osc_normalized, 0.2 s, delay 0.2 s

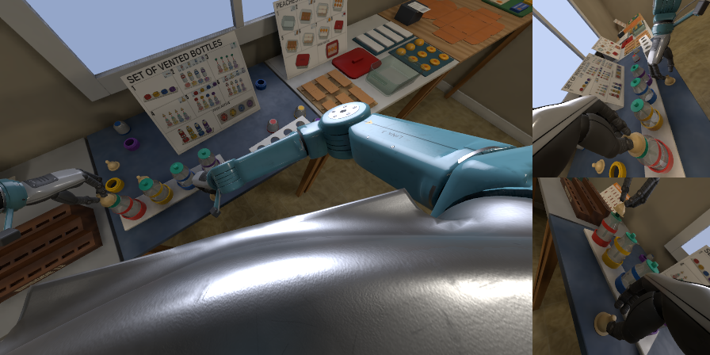R 356 114 55, 0 0 -100, 65 76 0, 25, tips 15 27 124, 21 66 125, 4 67 126. L 366 387 177, 0 0 -100, -76 65 0, 4, tips 15 -36 125, 21 -55 126, 4 -55 126. Base. Camera 96 -15 645, 41 -10 -91, -25 -97 0

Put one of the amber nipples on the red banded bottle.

[-0.001, 0.000, -0.008, 0.000, 0.000, 0.000, 0.48, 0.000, 0.000, 0.000, 0.000, 0.000, 0.000, 0.000, 0.000, 0.000, 0.001, 0.000, -0.008, 0.000, 0.000, 0.000, 1.00, 0.000, 0.000, 0.000, 0.000, 0.000, 0.000, 0.000, 0.000, 0.000, 0.000, 0.000, 0.000]
